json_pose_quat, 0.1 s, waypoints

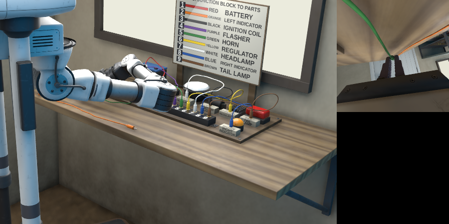R 529 466 40, -62 53 -58, -65 -76 0, 10. Base. Camera -218 -1372 727, 49 80 -36, 86 -51 5
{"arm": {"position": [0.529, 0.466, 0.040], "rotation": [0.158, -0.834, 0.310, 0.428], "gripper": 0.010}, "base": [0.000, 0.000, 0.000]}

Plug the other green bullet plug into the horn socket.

{"arm": {"position": [0.548, 0.463, 0.085], "rotation": [0.129, -0.866, 0.287, 0.388], "gripper": 0.000}}
